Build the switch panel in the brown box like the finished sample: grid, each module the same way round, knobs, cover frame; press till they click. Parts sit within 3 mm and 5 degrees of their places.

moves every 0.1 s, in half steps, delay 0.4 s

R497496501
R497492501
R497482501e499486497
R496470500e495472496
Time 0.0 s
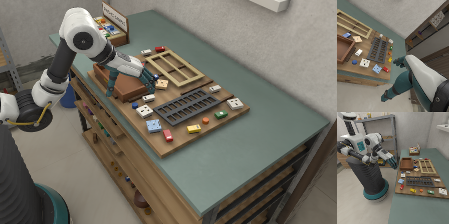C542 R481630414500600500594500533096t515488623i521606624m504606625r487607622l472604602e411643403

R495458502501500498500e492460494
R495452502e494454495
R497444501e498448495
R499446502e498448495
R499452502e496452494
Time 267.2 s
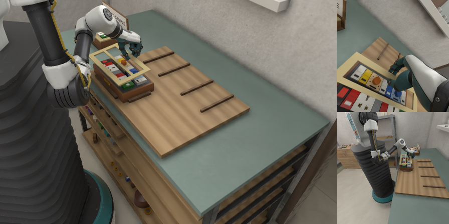C542 R473657503507600502581493559013t515532624i524560625m507560624r490543556l478541551e438629410

hold
hold
hold
hold
R501502503500500496500
R502504501500498491500
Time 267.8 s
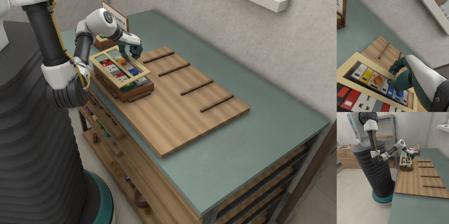C542 R473659503507600502581493559013t515532624i524560625m507560624r490543556l478541551e438629410

R500508500501498494500
R499510502501500498500
R500512500
R500510500
R504506497
R505500496
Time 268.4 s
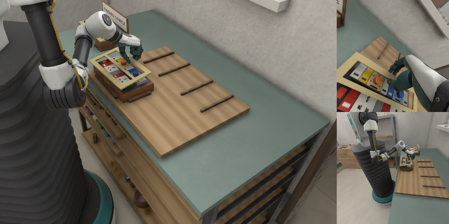C542 R474661503511599503580490559013t515532624i524560625m507560624r490543556l478541551e436629409

R506498494
R506498494502500501500
R505498498
R504500502503500504500
R502500505
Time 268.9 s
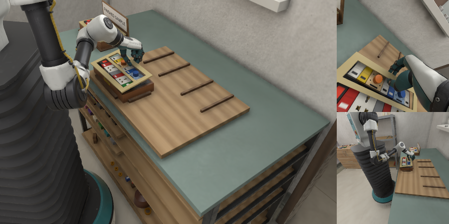C542 R475663502511599503580490559013t515532624i524560625m507560624r490543556l478541551e437629408

R502500505
R501500507
hold
R498500504
R496502503499500502500
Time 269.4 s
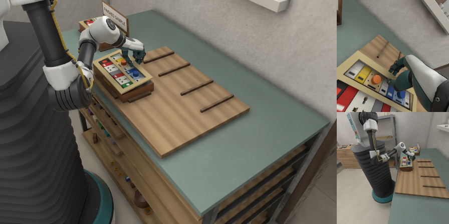C542 R476663502509599505580490559013t516532624i524560625m506560624r490543556l478541551e441628406

hold
R497500501
hold
hold
Rt502518494i498491497m499492497
